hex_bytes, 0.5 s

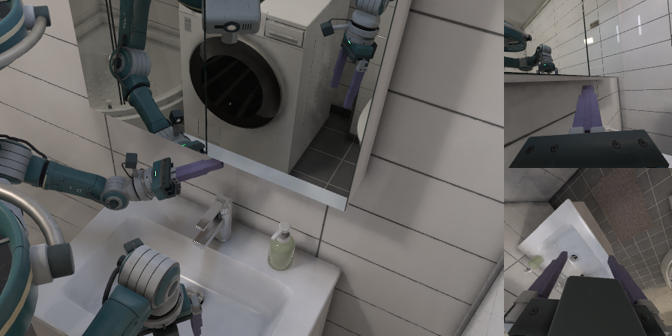R -92 772 415, 1 98 18, -93 8 -36, 80. L -34 785 814, 93 -37 6, 7 1 -100, 0. Camera 1957, 3 70 71, 100 -5 0

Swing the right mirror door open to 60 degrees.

8008008008008008000008047FE82D8018107F0FF0
